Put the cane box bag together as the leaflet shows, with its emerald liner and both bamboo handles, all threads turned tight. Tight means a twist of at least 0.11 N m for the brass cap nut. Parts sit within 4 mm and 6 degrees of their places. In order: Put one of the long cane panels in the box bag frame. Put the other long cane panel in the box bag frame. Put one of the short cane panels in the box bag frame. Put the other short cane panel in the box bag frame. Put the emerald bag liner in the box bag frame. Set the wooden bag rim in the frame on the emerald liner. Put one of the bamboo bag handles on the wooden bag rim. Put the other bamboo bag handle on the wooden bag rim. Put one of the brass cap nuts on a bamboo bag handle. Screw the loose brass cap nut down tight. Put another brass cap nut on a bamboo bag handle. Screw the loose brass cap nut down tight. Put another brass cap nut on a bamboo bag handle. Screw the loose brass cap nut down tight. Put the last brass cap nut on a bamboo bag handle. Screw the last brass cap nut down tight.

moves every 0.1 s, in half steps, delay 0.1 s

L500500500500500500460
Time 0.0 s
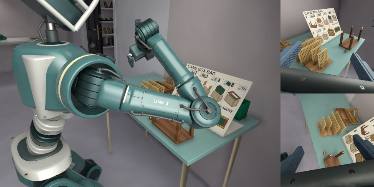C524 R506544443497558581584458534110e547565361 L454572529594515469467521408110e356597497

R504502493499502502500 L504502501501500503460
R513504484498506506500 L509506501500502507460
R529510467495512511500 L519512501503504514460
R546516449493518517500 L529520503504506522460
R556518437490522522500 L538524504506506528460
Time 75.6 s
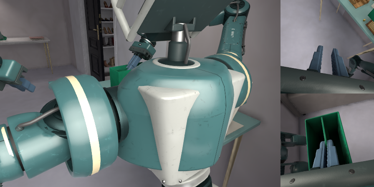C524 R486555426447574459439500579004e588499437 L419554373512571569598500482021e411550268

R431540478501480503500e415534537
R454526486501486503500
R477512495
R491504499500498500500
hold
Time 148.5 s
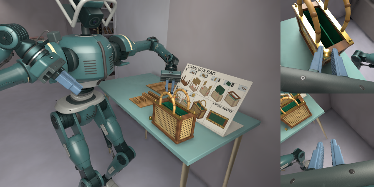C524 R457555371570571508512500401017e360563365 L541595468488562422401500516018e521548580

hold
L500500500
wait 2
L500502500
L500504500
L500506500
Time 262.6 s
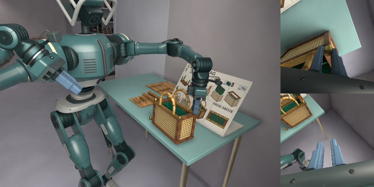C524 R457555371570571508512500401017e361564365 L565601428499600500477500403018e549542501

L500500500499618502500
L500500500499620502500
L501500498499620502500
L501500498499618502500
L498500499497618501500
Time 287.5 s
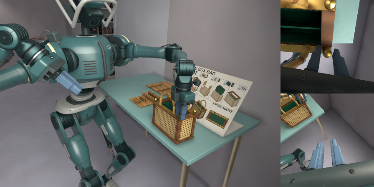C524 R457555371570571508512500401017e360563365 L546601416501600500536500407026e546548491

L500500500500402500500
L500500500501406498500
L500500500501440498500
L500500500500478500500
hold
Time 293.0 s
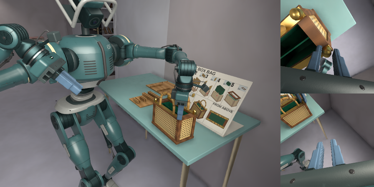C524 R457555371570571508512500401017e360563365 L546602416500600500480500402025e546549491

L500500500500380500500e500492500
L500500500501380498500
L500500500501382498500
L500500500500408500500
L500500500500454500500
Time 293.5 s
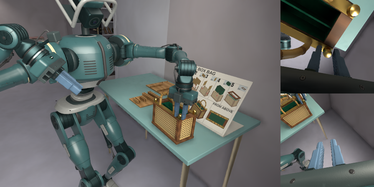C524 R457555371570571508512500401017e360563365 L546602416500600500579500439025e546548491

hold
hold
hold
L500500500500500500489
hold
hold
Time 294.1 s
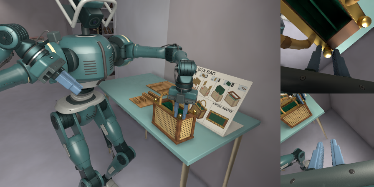C524 R457555371570571508512500401017e360563365 L546602416500600500590500457023e546548491

hold
L500500500500528500500
L500500500499576502495
L500500500499608502500
L500500500500616500500
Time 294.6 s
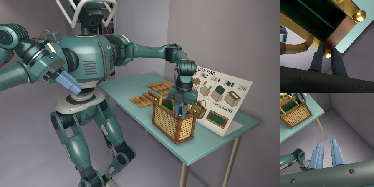C524 R457555371570571508512500401017e360563365 L546602416500600500576500435019e546548491

L500500500500618500500
L500500500500620500500
L500500500500620500500
L501500498500620500500
L501500498500620500500
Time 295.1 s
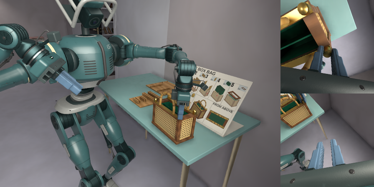C524 R457555371570571508512500401017e360563365 L546602416500600500475500403019e546549491

L501500498500620500500
L501498498499618502500
L501498498499618502500
L501498498500620500500
L501498498500620500500
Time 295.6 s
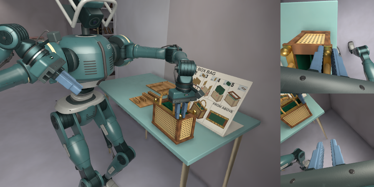C524 R457555371570571508512500401017e360563365 L546602416500600500402500479019e546549491

L500498500500620500500
L500498500499620502500
L500498500499620502500
L500498500500620500500
L500498500500618500500
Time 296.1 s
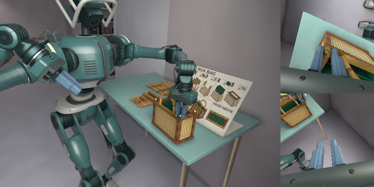C524 R457555371570571508512500401017e360563365 L546602416500600499439501579018e546549492

L500498500500618500500
L500498500500620500500
L500498500500620500500
L500498500500594500510
L500498500500546500507
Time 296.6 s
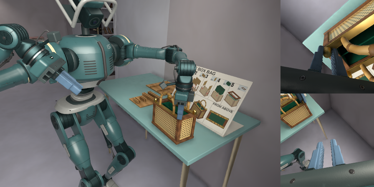C524 R457555371570571508512500401017e360563365 L546602416500600499544501590018e546550492

hold
hold
L500502500502472501500
L500502500500426500500
L498500499500392500500
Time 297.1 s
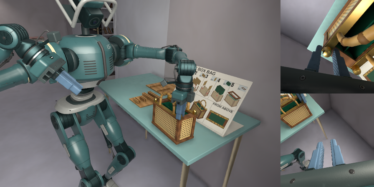C524 R457555371570571508512500401017e360563365 L546601416500600499555501583025e546550492

L500500500500382500500e499492494
L500500500501380498500
L500500500500380500500
L500500500500380500500
L502500501500380500500
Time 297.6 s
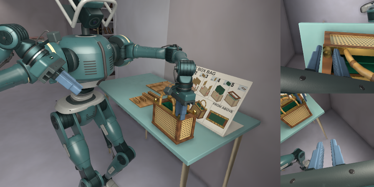C524 R457555371570571508512500401017e360563365 L546602416500600500454500589025e546549491

L500500500500382500500
L500500500501380498500
L500500500501380498500
L500500500498382499500
L500500500498382499500
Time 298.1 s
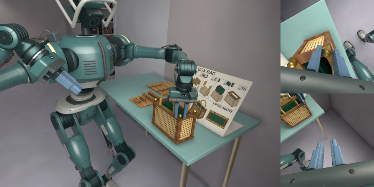C524 R457555371570571508512500401017e360563365 L546602416500600500400500497025e546549491

L500500500500380500500
L500500500500380500500
L500500500500380500500
L500500500500380500500e500494500
L500500500500380500500
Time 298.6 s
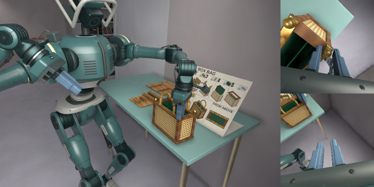C524 R457555371570571508512500401017e360563365 L546602416500600500459500409025e546549492

L500500500501382498500
L500500500501382498500
L500500500500380500500
L500500500500380500500
L500500500500408500500
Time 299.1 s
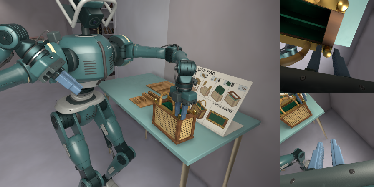C524 R457555371570571508512500401017e360563365 L546602416500600500564500423025e546548492

L500500500500454500500
hold
L500500500
hold
L498500499500500500489
hold
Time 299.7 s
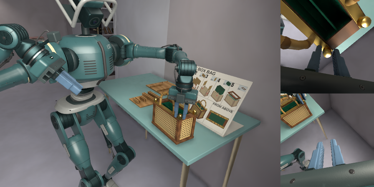C524 R457555371570571508512500401017e360563365 L546602416500600500590500457025e546548492

L500500500
hold
hold
L500500500500500500495
L500500500500528500500
L500500500500574500500
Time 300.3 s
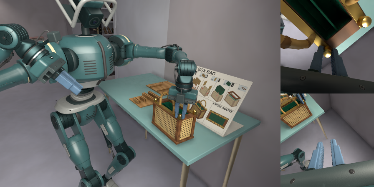C524 R457555371570571508512500401017e360563365 L546602416500600499589500455019e546548492

L500500500500608500500
L500500500500618500500
L502500501500620500500
L502500501500620500500
L503500499500618500500
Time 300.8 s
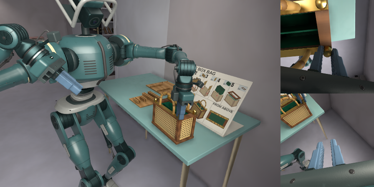C524 R457555371570571508512500401017e360563365 L546602416500600500509500400019e546549492

L501500498500620500500
L501500498500620500500
L500500500500620500500
L501498498500620500500
L501498498500620500500
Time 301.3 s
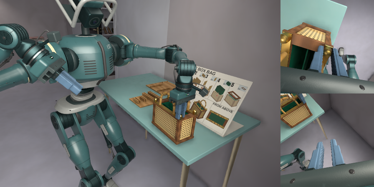C524 R457555371570571508512500401017e360563365 L546602416500600500414500449019e546549492

L499498497500618500500
L498498499500618500500
L498498499500620500500
L498498499501622503500
L498498499501620503500
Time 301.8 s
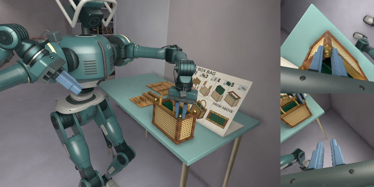C524 R457555371570571508512500401017e360563365 L546602416501600500416501555019e546549492

L498498499500618500500
L500498500500620500500
L500498500500620500500
L500498500500620500500
L500498500500620500500
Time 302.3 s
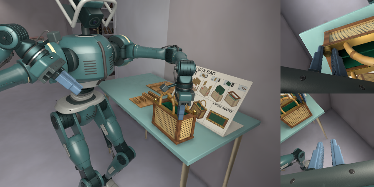C524 R457555371570571508512500401017e360563365 L546602416501600499513501599019e546550492

L500498500502592501510
L500498500502546501507
L500500500500512500500
hold
L501502503500472500500
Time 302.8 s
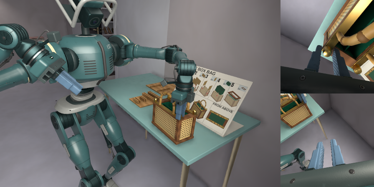C524 R457555371570571508512500401017e360563365 L546601416500600499562500579026e546550491

L499500502500426500500
L500500500500392500500e499494502
L500500500500382500500
L500500500500380500500
L500498500500380500500
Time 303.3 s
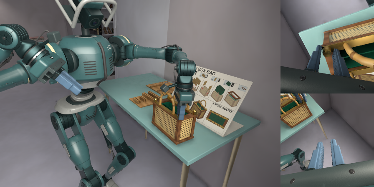C524 R457555371570571508512500401017e360563364 L546602416500600500486500599026e546549492

L500500500500380500500
L500500500500380500500
L500500500501380498500
L500500500501382498500
L500500500498382499500
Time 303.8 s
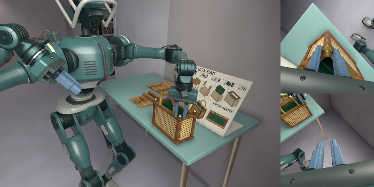C524 R457555371570571508512500401017e360563364 L546602416500600500405500530026e546549491

L500500500498380499500
L500500500500380500500
L500500500500382500500
L500500500500382500500e500492500
L500500500500380500500
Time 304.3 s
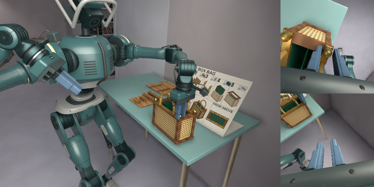C524 R457555371570571508512500401017e360563364 L546602416500600500431500428026e546549491

L500500500500380500500
L500502500500380500500
L500500500501380498500
L500500500501380498500
L500500500500380500500
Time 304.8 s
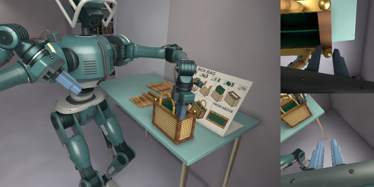C524 R457555371570571508512500401017e360563365 L546602416500600500535500406026e546548492

L500500500500380500500
L500500500500408500500
L500500500500456500500
hold
hold
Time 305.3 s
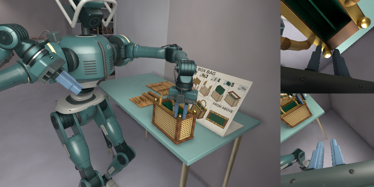C524 R457555371570571508512500401017e360563365 L546602416500600500590500456026e546548492

L500500500500500500489
hold
hold
hold
L501500498500508500500
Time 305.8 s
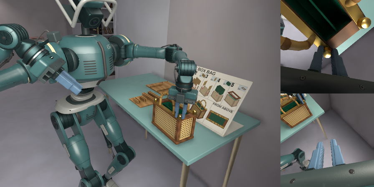C524 R457555371570571508512500401017e360563365 L546602416500600500590500456019e546548492

L501500498500550500495
L500500500500594500500
L500500500500614500500
L500500500500618500500
L500500500500620500500
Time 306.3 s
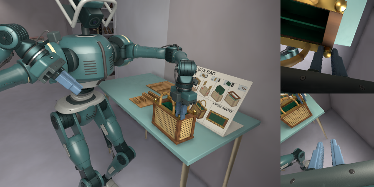C524 R457555371570571508512500401017e360563365 L546602416500600500542500409019e546549491

L500500500499618502500
L499498502499618502500
L499498502500618500500
L499498502500620500500
L499498502502620501500
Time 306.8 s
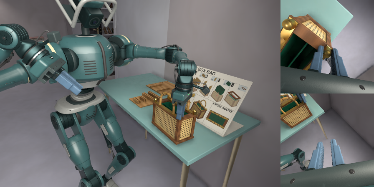C524 R457555371570571508512500401017e360563365 L546602416500600500437500422019e546549492

L501498503502618501500
L501498503500618500500
L501500503500618500500
L501500503500618500500
L501498503500618500500
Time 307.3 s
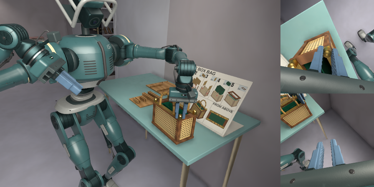C524 R457555371570571508512500401017e360563365 L546602416500600500402500522019e546549491

L502498501500618500500
L500498500500620500500
L500498500500612500510
L500498500500570500506
hold
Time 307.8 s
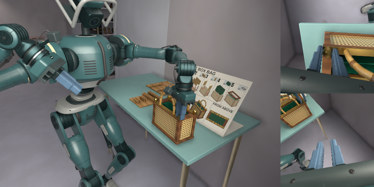C524 R457555371570571508512500401017e360563365 L546601416500600499470501595026e546550492

hold
L500500500501492498500
L500500500501456498500
L500500500500418500500e499494497
L500502500500398500500
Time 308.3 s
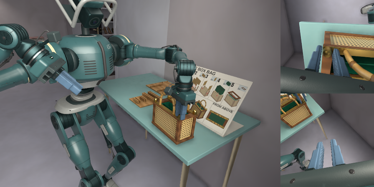C524 R457555371570571508512500401017e360563365 L546601416501600500453501588025e546549491

L500500500500394500500
L499500502500394500500
L499500502500402500476
L500500500500438500500
hold
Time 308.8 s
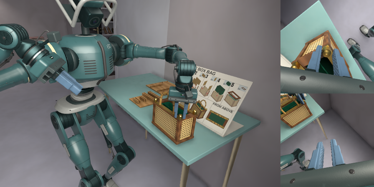C524 R457555371570571508512500401017e360563365 L546602416500600500401500516025e546549491

L500500500
L500500500500500500500
hold
hold
hold
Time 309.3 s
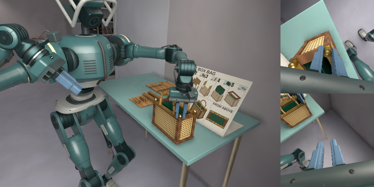C524 R457555371570571508512500401017e360563365 L546601416500600500401500512018e546549491

L500500500500506500500
L500500500500534500500
L500500500500556500500
L500500500500542500500
L500500500500516500500
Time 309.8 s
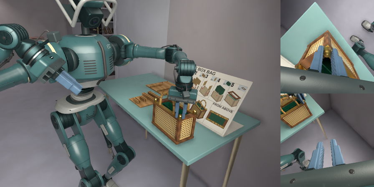C524 R457555371570571508512500401017e360563365 L546601416501600500407500537018e546549491

hold
hold
L500500500500518500500
L500500500500534500500
L500500500500540500500
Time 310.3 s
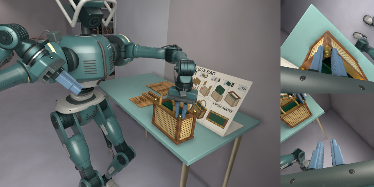C524 R457555371570571508512500401017e360563365 L546601416501600500412501548018e546549491

L500500500500542500500
L500500500500542500500
L500500500500542500500
L500500500500542500500
L500500500500540500500
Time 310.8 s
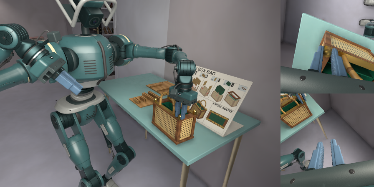C524 R457555371570571508512500401017e360563365 L546601416501600500437501578018e546549491

L500500500500530500500
L500500500500494500500
hold
hold
hold
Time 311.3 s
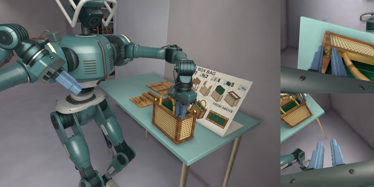C524 R457555371570571508512500401017e360563365 L546601416501600500444501583018e546549491

hold
L500500500500512500500
L500500500500526500500
L500500500500532500500
L500500500500528500500
L500500500500516500500
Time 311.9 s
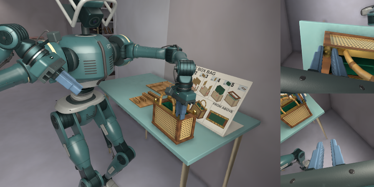C524 R457555371570571508512500401017e360563365 L546601416501600500460501591019e546549492

L500500500500506500500
hold
hold
L500500500500516500500
L500500500500530500500
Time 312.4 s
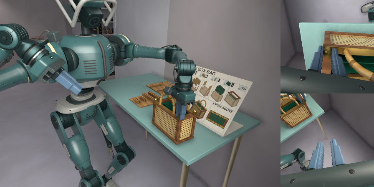C524 R457555371570571508512500401017e360563365 L546601416501600499465501594018e546549492

L500500500500522500500
hold
hold
L500500500500516500500
L500500500500530500500
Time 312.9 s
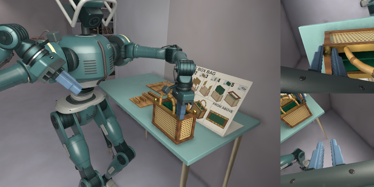C524 R457555371570571508512500401017e360563365 L546601416501600499479501598018e546549492

L500500500500522500500
hold
hold
L500500500502516501500
L500500500502528501500
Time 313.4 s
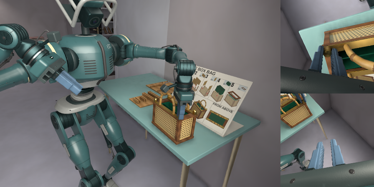C524 R457555371570571508512500401017e360563365 L546601416501600499493501600018e546549492

L500500500500522500500
hold
hold
L500500500500516500500
L500500500500528500500
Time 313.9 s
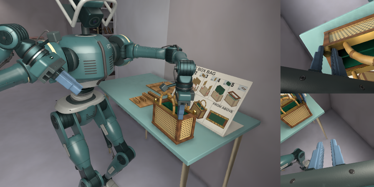C524 R457555371570571508512500401017e360563365 L546601416501600500507500600018e546549492

L500500500500522500500
hold
hold
L500500500500500500510
L500500500500500500508
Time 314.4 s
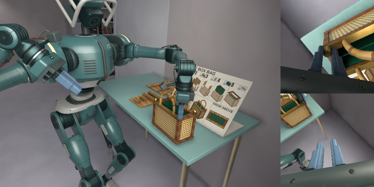C524 R457555371570571508512500401017e360563365 L546601416501600499519500598018e546549492

hold
hold
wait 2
L500488500500494500500
L502472501500486500500
L507448512496474499500
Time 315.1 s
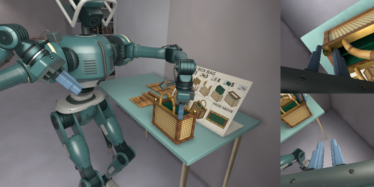C524 R457555371570571508512500401017e360563365 L546600416501600499516500599026e546549492

L512432525490460501500
L519424544482448502500
L526424558475442505500
L531424566473440508500
L532424567472438510500
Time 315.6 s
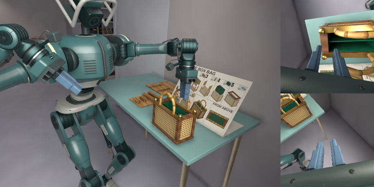C524 R457555371570571508512500401017e360563365 L551581427501599484472516595026e550543506

L531424566472440513500
L530426568473440516500
L523432570472442520500
L512442573471442522500
L494456575472444524500
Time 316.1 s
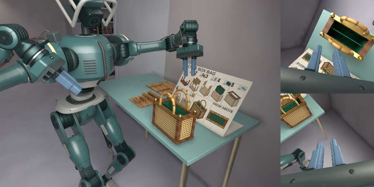C524 R457555371570571508512500401017e360563365 L558561446503591460424529558026e549541534

L474470579472446527500
L458484585471446529500
L450492587473448530500
L448496586473456530500
L450496579474464528500
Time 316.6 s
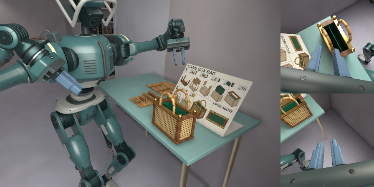C524 R457555372570571508512500401017e360563365 L549555468507579439401514507026e535545565

L461498558480474520500
L476498537487484513500
L489500517494494508500
hold
L502500501500500500500
